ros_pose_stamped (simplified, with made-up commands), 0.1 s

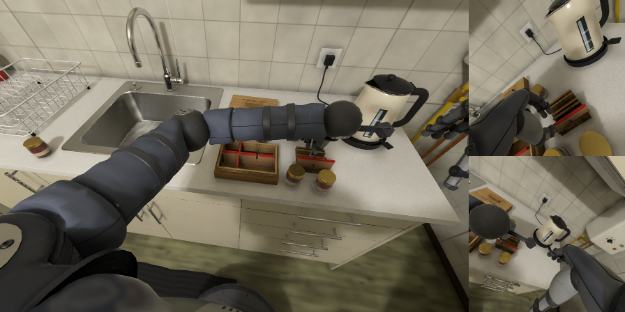R 440 -221 292, 0 0 -100, 100 0 0, 96, tips 15 -12 123, 21 106 124, 4 106 125, -13 107 122, -28 104 102. L 575 -54 99, 0 0 -100, -98 -19 0, 20, tips 15 -30 124, 23 -64 125, 6 -65 125, -10 -40 66, -21 -39 60. Camera 123 27 534, 61 23 -76, 35 -94 0
right_pose: {position: {x: 0.4404, y: -0.2206, z: 0.2919}, orientation: {x: -0.708, y: -0.707, z: 0.000, w: 0.000}}
right_gripper: {position: 0.0960}
right_thumb: {thumb_x: 0.0150, thumb_y: -0.0120, thumb_z: 0.1231}
right_index: {index_x: 0.0211, index_y: 0.1056, index_z: 0.1242}
right_middle: {middle_x: 0.0040, middle_y: 0.1063, middle_z: 0.1253}
right_ring: {ring_x: -0.0125, ring_y: 0.1067, ring_z: 0.1216}
right_little: {little_x: -0.0281, little_y: 0.1044, little_z: 0.1022}
left_pose: {position: {x: 0.5755, y: -0.0541, z: 0.0995}, orientation: {x: -0.771, y: 0.636, z: 0.001, w: 0.002}}
left_gripper: {position: 0.0200}
left_thumb: {thumb_x: 0.0146, thumb_y: -0.0295, thumb_z: 0.1240}
left_index: {index_x: 0.0233, index_y: -0.0645, index_z: 0.1249}
left_middle: {middle_x: 0.0059, middle_y: -0.0646, middle_z: 0.1254}
left_ring: {ring_x: -0.0098, ring_y: -0.0405, ring_z: 0.0659}
left_little: {little_x: -0.0214, little_y: -0.0388, little_z: 0.0599}

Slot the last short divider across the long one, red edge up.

left_pose: {position: {x: 0.5755, y: -0.0540, z: 0.0948}, orientation: {x: -0.771, y: 0.637, z: 0.001, w: 0.002}}
left_gripper: {position: 0.0198}
left_thumb: {thumb_x: 0.0146, thumb_y: -0.0294, thumb_z: 0.1240}
left_middle: {middle_x: 0.0058, middle_y: -0.0647, middle_z: 0.1254}
left_ring: {ring_x: -0.0098, ring_y: -0.0400, ring_z: 0.0655}
left_little: {little_x: -0.0214, little_y: -0.0388, little_z: 0.0598}
